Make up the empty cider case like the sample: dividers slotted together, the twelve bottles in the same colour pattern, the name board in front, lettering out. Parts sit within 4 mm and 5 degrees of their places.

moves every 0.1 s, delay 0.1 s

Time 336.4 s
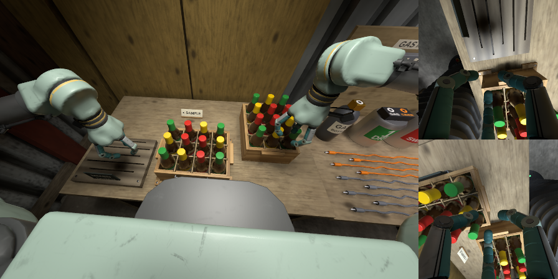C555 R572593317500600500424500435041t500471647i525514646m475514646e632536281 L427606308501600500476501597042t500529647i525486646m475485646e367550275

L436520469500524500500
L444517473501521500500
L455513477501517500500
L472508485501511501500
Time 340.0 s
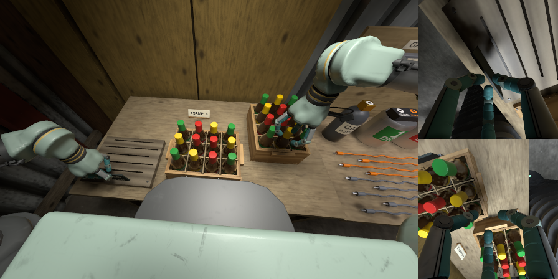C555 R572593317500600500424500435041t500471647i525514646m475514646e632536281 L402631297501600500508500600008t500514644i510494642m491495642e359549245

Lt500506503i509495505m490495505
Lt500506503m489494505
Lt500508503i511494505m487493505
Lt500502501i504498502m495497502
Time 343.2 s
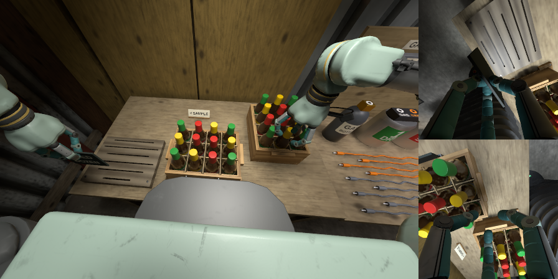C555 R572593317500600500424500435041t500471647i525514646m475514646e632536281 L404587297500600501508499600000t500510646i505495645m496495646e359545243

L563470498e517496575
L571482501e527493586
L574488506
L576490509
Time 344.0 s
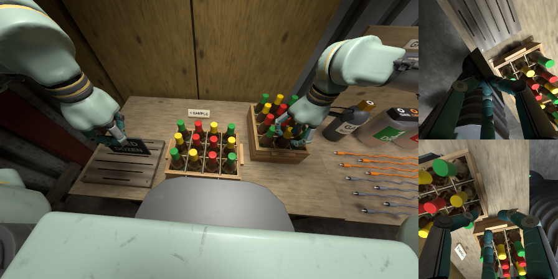C555 R572592317500600500424500435041t500471647i525514646m475514646e632536281 L447575299500600500508500600000t500510646i505495645m496495646e379541294

L577501489
L575504484
L574507480
L571511478e591505534
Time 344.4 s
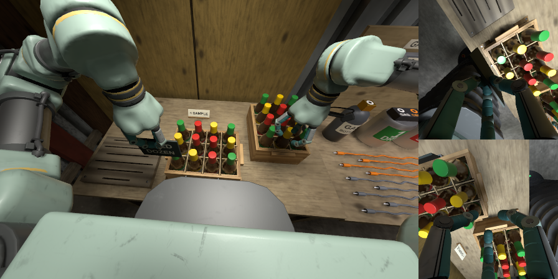C555 R572592317500600500424500435041t500471647i525514646m475514646e632536281 L471576297499600500508500600000t500510646i505495645m496495646e406542316

L564519481e579512524
L555528486
L539537492
L524544496
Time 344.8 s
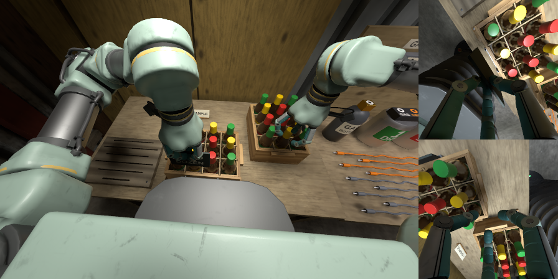C555 R572593317500600500424500435041t500471647i525514646m475514646e631536281 L491582291499600500508500600000t500510646i505495645m496495646e434545326

L511546498
L503546499
L500543499
L499539499
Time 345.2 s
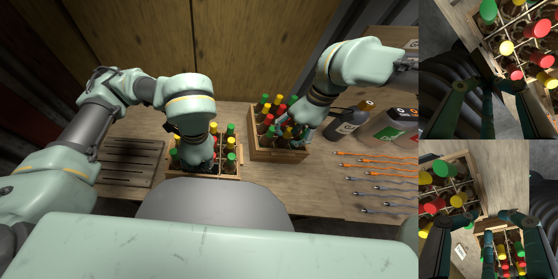C555 R571593317500600500424500435041t500471647i525514646m475514646e631536281 L496597291500600500508500600000t500510646i505495645m496495646e439555326

L499528499
hold
L499505499
hold
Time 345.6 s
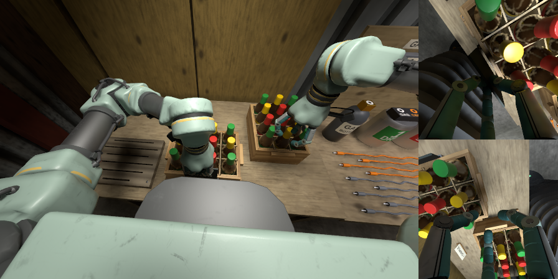C555 R572593317500600500424500435041t500471647i525514646m475514646e632536281 L496606291500600500508500600000t500510646i505495645m496495646e437563325

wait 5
L498499499
hold
hold
hold
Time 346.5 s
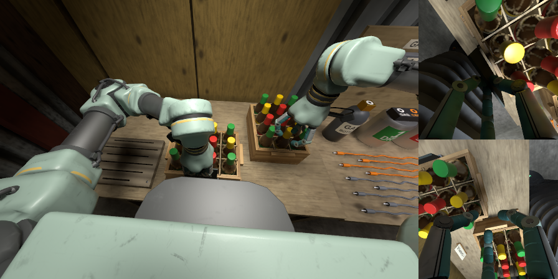C555 R572593317500600500424500435041t500471647i525514646m475514646e632536281 L496606291500600500508500600000t500510646i505495645m496495646e437563325

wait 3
L500500499501499501500
L500502499
L501505500502499501500
L501508500501500501500
L501507502501500502500
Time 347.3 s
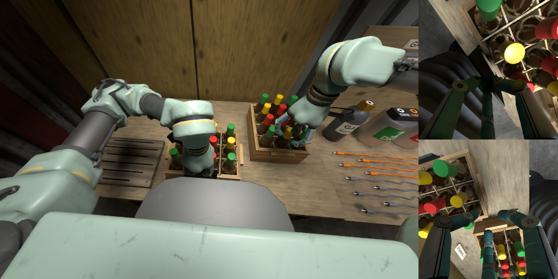C555 R572593317500600500424500435041t500471647i525514646m475514646e632536281 L496607291499600501507499600000t500510646i505495645m496495646e438563325

L501505504
L502503504501500504500
L504504502501500506500
L505503500
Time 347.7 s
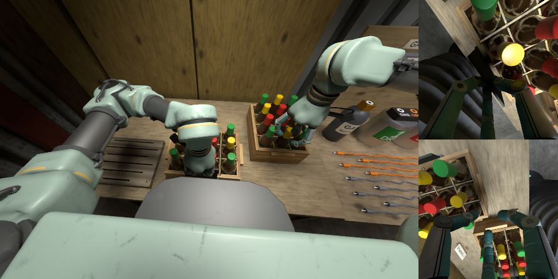C555 R572593317500600500424500435041t500471647i525514646m475514646e632536281 L496609292497600502507498600000t500510646i505495645m496495646e439563325

L506503499
L501504499500500499500
L496506499500500495500
L493511499500500493500
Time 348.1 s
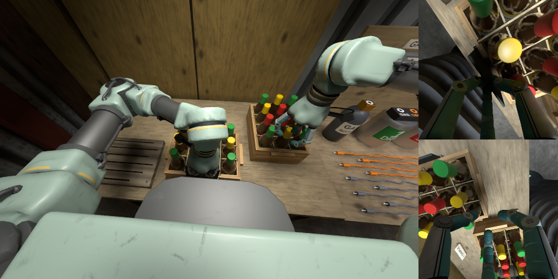C555 R572593317500600500424500435041t500471647i525514646m475514646e631536281 L498611293492600502507498600000t500510646i505495645m496495646e443563326

L493516498500500494500
L495522498
L497525497
L499524498
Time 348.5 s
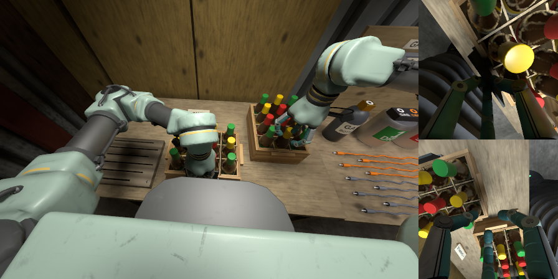C555 R572593317500600500424500435041t500471647i525514646m475514646e632536281 L497616292498600502507499600000t500510646i505495645m496495646e437568324

L499520498
L498513498
hold
hold
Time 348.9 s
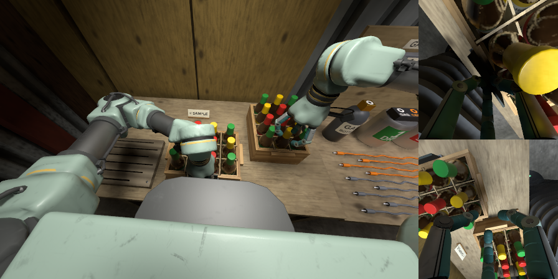C555 R572593317500600500424500435041t500471647i525514646m475514646e631536281 L496623292499600502507498600000t500510646i505495645m496495646e436572323

L499499499
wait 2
Lt500484491i483511487m518512486
Lt500499500i499500500m501500500
Lt500501500i501499500m499499500
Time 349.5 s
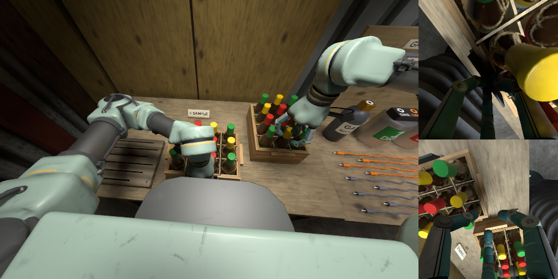C555 R572593317500600500424500435041t500471647i525514646m475514646e632536281 L496623292499600502507498600000t500510646i506495645m496495646e436573323

Lt500502500i502499500m498499500
Lt500503499i503499499m498499499
Lt500507499i507497500m492496499
Lt500517499i515493501m484493500
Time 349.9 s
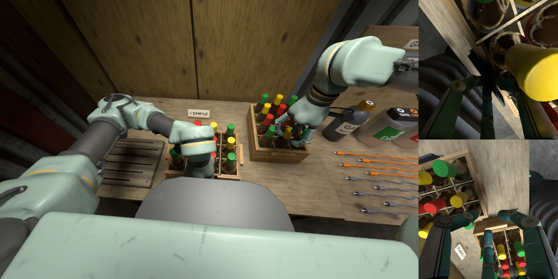C555 R572593317500600500424500435041t500471647i525514646m475514646e632536281 L496623292499600502507498600007t500513647i508493645m493493647e436573323

Lt500513500m484493501
Li510495501
hold
hold
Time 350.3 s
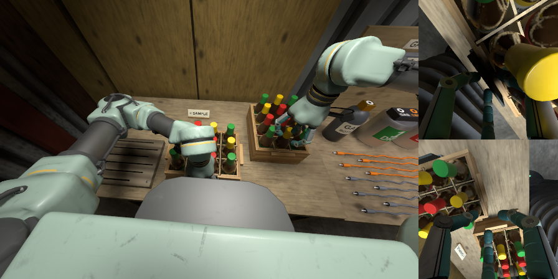C555 R572593317500600500424500435041t500471647i525514646m475514646e632536281 L496623292499600502507498600037t500528647i522487646m478487647e436573323

Li501500500
hold
hold
L499498499
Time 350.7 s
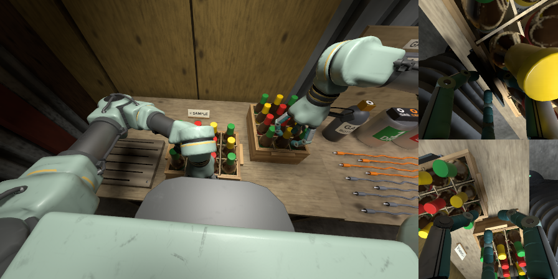C555 R572593317500600500424500435041t500471647i525514646m475514646e632536281 L496623292499600502507498600040t500528647i524486646m476486647e436573323

hold
L500489499
L500475499e503488504
L500462500
L500456503500499500500
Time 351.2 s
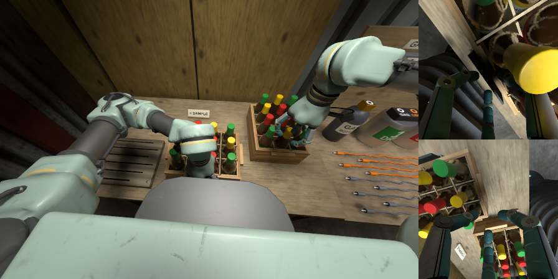C555 R572593317500600500424500435041t500471647i525514646m475514646e632536281 L497621292499600502507498600040t500528647i524486646m476486647e436571323

L497452506500497500500
L491446508500494500500
L483441508500491500500
L476437507500490499500
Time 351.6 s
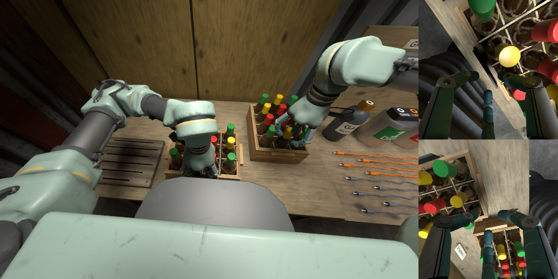C555 R572593317500600500424500435041t500471647i525514646m475514646e631536281 L496606294499600502505498600040t500528647i524486646m476486647e437562325

L472437505499488499500
L469438505499488499500
L466443507499485500500
L462450510500483500500e457470487
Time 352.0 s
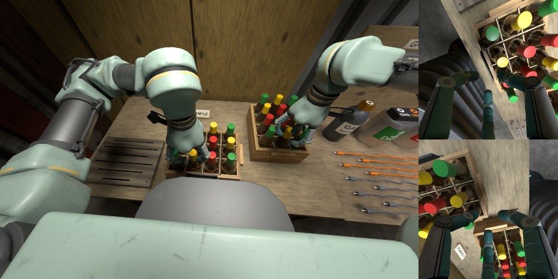C555 R572593317500600500424500435041t500471647i525514646m475514646e632536281 L488587296500600501493499600040t500528647i524486646m476486647e429549325

L457463514500480500500
L454478516500478500500
L451491518500477500500
L450500518499477500500
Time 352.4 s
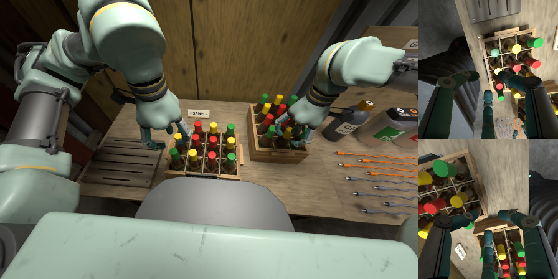C555 R572593317500600500424500435041t500471647i525514646m475514646e632536281 L476573301500600501473499596040t500528647i524486646m476486647e415541320

L451506519499477500500
L452510519500477500500
L457511517500479500500
L464510513500482500500
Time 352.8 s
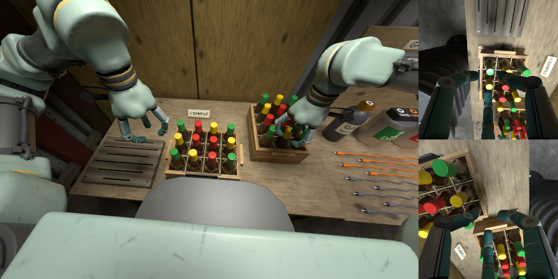C555 R572593317500600500424500435041t500471647i525514646m475514646e632536281 L461575307500600500449500586040t500528647i524486646m476486647e396542310

L474507509500487500500
L485504504
hold
hold
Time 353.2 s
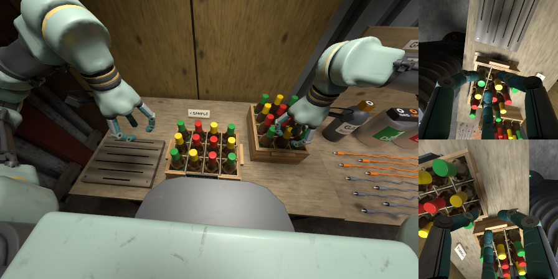C555 R572593317500600500424500435041t500471647i525514646m475514646e632536281 L451578311500600500435501576040t500528647i524486646m476486647e387544302

hold
L500499499
L500499499
L501499499
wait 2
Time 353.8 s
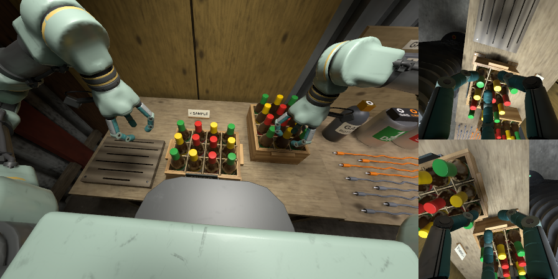C555 R572593317500600500424500435041t500471647i525514646m475514646e632536281 L451578311500600500435500576040t500528647i524486646m476486647e386544301

hold
hold
hold
hold
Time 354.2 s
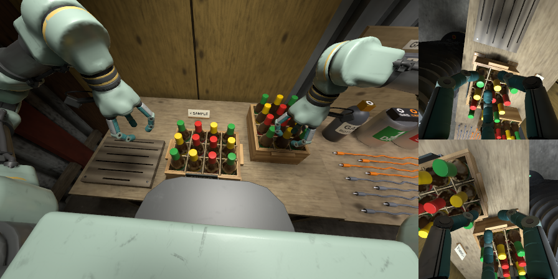C555 R572593317500600500424500435041t500471647i525514646m475514646e632536281 L451578311500600500435500576040t500528647i524486646m476486647e386544301

hold
hold
hold
hold
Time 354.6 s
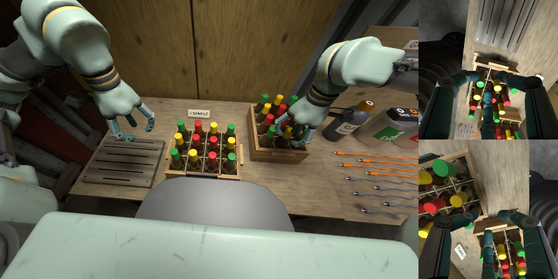C555 R572593317500600500424500435041t500471647i525514646m475514646e632536281 L451578311500600500435500576040t500528647i524486646m476486647e386544301

done
